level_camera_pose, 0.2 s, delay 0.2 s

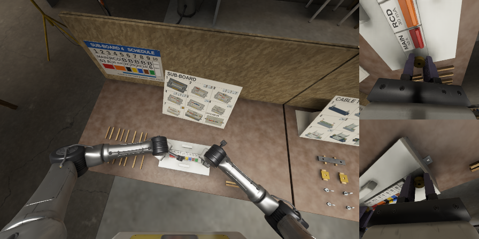R 152 802 76, 0 100 0, 83 0 -56, 23. L -86 801 115, 1 100 -1, -59 0 -80, 23. Base. Head 0 69. Camera 891, 0 93 36, 100 0 0
R538700269500600500583500444023 L478700279501600499441500420023 B500500500 E500500

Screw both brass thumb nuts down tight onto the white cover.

R538700269500600499508499400015 L478700279501600500400501498015
